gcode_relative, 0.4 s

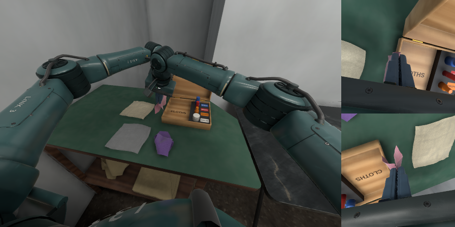R 538 169 122, 30 22 -93, -1 97 23, 2. L 666 170 119, 36 -11 -93, 1 -99 12, 2. Base. Head 13 39. Camera 113 19 406, 76 17 -63, 22 -98 0

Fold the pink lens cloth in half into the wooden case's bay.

T1 G91 G1 X13.1 Y0.8 Z-16.1 A0.5 B-0.2 C-0.5 S2.8
T2 G91 G1 X12.8 Y0.9 Z-15.8 A-0.4 B-0.7 C-0.1 S2.9
